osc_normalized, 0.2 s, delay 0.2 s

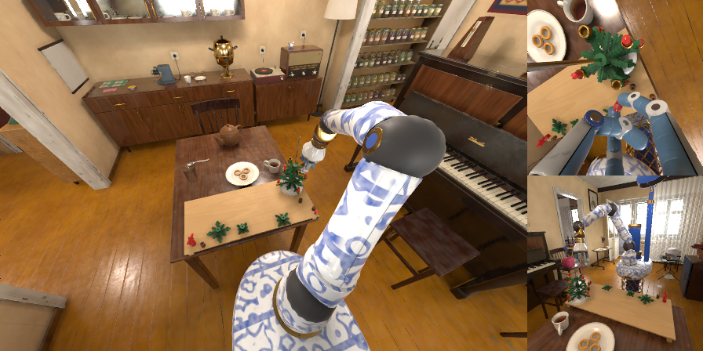R 484 -208 244, 21 12 -97, -84 -48 -24, 20, tips 0 29 102, 11 6 147, -12 5 147. Base. Head -18 47. Camera 16 126 778, 65 -21 -73, -31 -95 0

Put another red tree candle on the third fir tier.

[0.000, 0.000, 0.000, 0.001, 0.006, -0.001, 0.92, 0.000, 0.000, 0.000, 0.000, 0.000, 0.000, 0.000, 0.000, 0.000, 0.000, 0.000, 0.000, 0.000, 0.000]
